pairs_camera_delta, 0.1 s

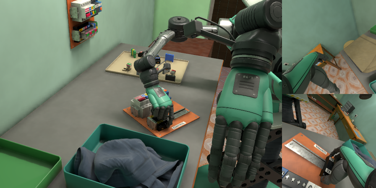R 78 98 1036, -6 87 49, 62 42 -66, 46, tips 15 3 124, 15 83 125, 7 45 63, -10 43 56, -22 41 51. L 132 94 449, -4 87 50, 34 -45 82, 96, tips 15 12 123, 21 -106 124, 4 -106 125, -13 -107 122, -28 -104 102. Base. Camera 628, 4 -86 -50

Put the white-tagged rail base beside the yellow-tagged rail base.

R: position x=-1 y=+14 z=+8 rotation rx=+0.4 ry=+0.0 rz=-0.4 grip=-15 thumb thumb_x=+2 thumb_y=+35 thumb_z=-4 index index_x=+3 index_y=-30 index_z=-5 middle middle_x=+0 middle_y=+0 middle_z=+0 ring ring_x=+0 ring_y=+0 ring_z=+0 little little_x=+0 little_y=+0 little_z=+0 | L: position x=-3 y=+2 z=+0 rotation rx=+0.1 ry=+0.1 rz=-0.1 | base forward=+0 left=+0 turn_left=+0.0
